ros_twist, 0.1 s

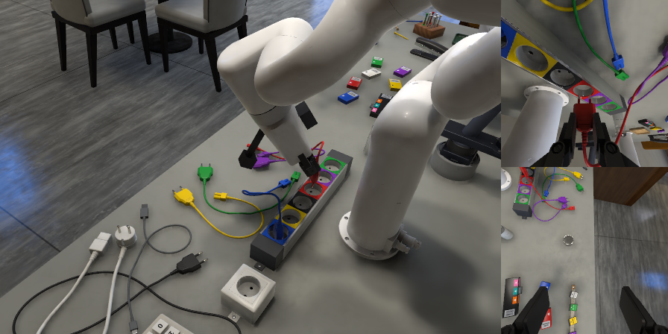R 441 -66 279, 15 52 -84, 97 9 23, 89. L 218 347 120, -34 -41 -85, 78 -62 -2, 23. Camera -61 905 627, 45 -61 -65, -78 -63 4

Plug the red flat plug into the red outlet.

right_twist: {linear: {x: 0.000, y: 0.000, z: 0.000}, angular: {x: 0.00, y: 0.00, z: 0.00}}
right_gripper: {position: 0.089}
left_twist: {linear: {x: -0.003, y: -0.002, z: -0.073}, angular: {x: -0.05, y: 0.06, z: -0.04}}
left_gripper: {position: 0.000}
